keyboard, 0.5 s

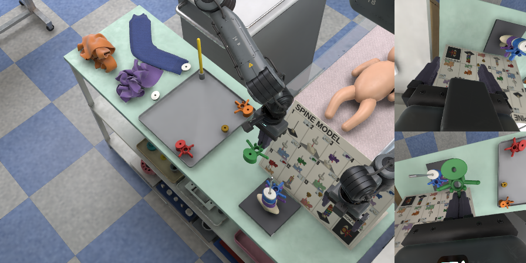R 121 1243 703, -13 98 -12, -68 0 74, 6. L 323 1268 478, 0 100 0, -68 0 73, 94. Base. Camera 1504, -6 85 52, 100 7 0

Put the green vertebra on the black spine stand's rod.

R> d26 r20 s35 x6
